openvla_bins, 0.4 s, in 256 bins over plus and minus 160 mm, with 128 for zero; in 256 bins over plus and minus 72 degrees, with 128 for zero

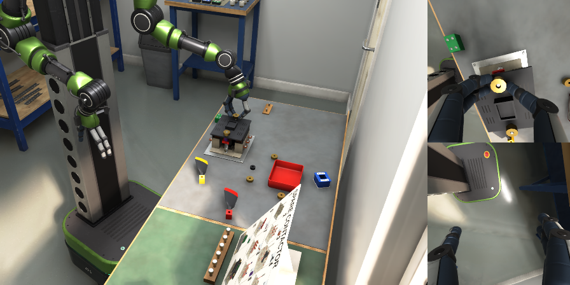R -424 10 1417, 0 83 55, 77 35 -53, 126, tips 0 -75 146, 12 74 147, -12 74 147. L 92 -113 1651, -6 79 61, 78 42 -47, 24, tips 0 21 144, 12 -19 146, -12 -21 146. Base. Camera 1732, 2 -81 -58

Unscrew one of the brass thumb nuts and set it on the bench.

128 128 128 128 128 128 255 128 128 128 128 128 128 128 128 128 127 128 128 127 193 175 53 128 130 128 128 126 128 128 127 128 128 128 128
